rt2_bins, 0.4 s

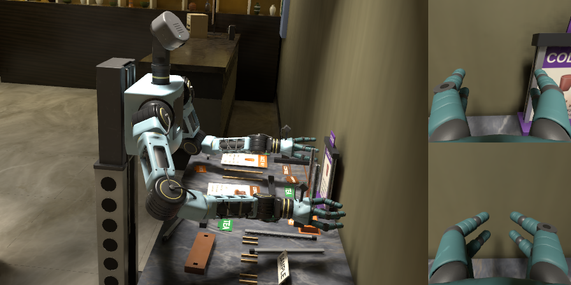R 649 -324 161, 100 -2 -3, -2 -100 1, 33, tips 18 -25 130, 19 25 131, -19 25 131, -19 -25 131. L 635 197 174, 100 -3 1, -3 -100 -1, 112, tips 19 65 132, 19 -65 132, -19 -65 132, -19 65 132. Base. Camera 367 -1510 782, -7 94 -34, 99 10 5

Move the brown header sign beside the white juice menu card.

0 128 128 128 128 128 128 179 128 128 128 128 128 128 128 128 128 128 128 128 125 141 112 129 146 106 43 128 118 128 128 138 128 128 138 128 128 118 128 128 128 128
